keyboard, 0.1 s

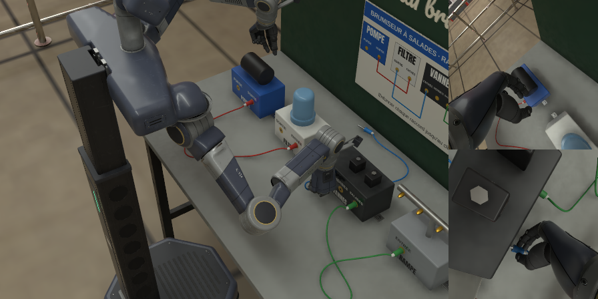R 219 1336 1251, -28 71 64, 26 70 -66, 10, tips 16 33 124, 24 58 126, 6 58 125, -10 43 56, -22 42 51. L 102 1109 1642, 20 96 -20, 34 -26 -90, 25, tips 15 -27 124, 23 -66 125, 6 -66 125, -10 -40 66, -21 -39 59. Base. Camera 1393, -4 69 72, 100 5 0

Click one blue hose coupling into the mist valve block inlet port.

R> d1 x10 thumb 1 10 -5 index -1 -5 -2 middle 0 -4 -3 ring 0 0 1 little 0 0 1 L> x1
